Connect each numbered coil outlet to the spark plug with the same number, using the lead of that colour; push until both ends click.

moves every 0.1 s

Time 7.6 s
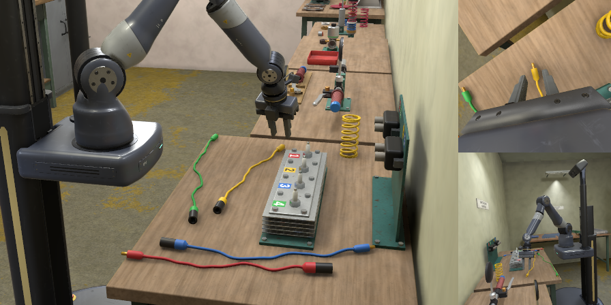C521 R537653669517593533588500453034e482528635

R498521500500501499500
R499523500
R499519500
R499510500
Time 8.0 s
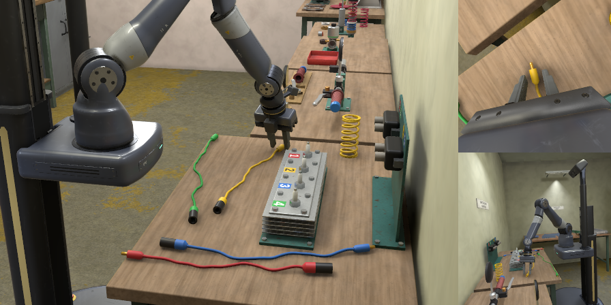C521 R537662669518593532588500452034e487534637

R499504500
hold
hold
R499498499500500500466
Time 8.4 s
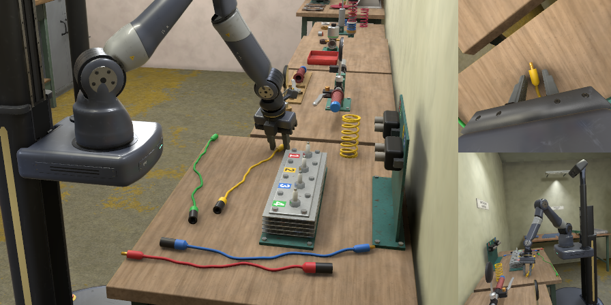C521 R537663670518593532588500452034e488535637

hold
hold
hold
hold
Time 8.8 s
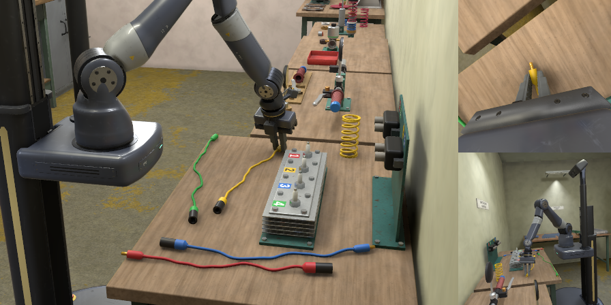C521 R537663669518593532588500452014e488535637

hold
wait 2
R500497499
R500494499
R498486497500501500500
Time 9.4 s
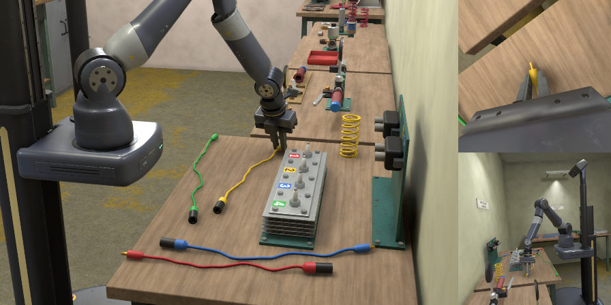C521 R537662669518593532588500452014e487534637

R496478493500502500500
R493471483500505500500
R489468473500508500500
R485468464500511500500
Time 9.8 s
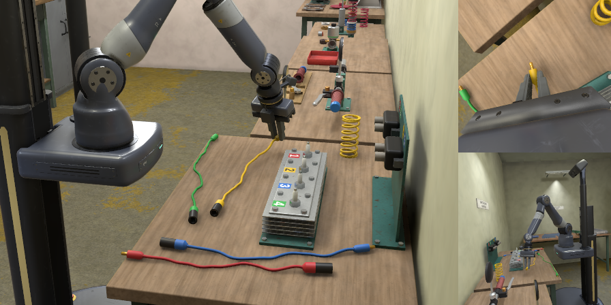C521 R534651663521593531584500446014e479525631

R483469459500513500500
R483470457500513500500
R483470456500513500500
R483471456500514500500
